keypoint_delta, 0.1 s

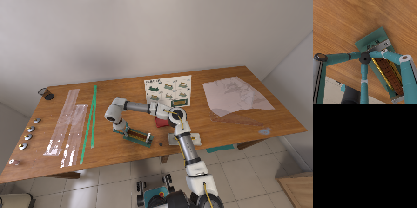R -245 863 334, 0 100 -1, 98 0 17, 19, tips 0 -16 198, 14 9 199, -14 7 198. Camera 1761, 0 82 58, 100 0 0

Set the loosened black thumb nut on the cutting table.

R499498500515500484486500521t500522492i469478484m532486485
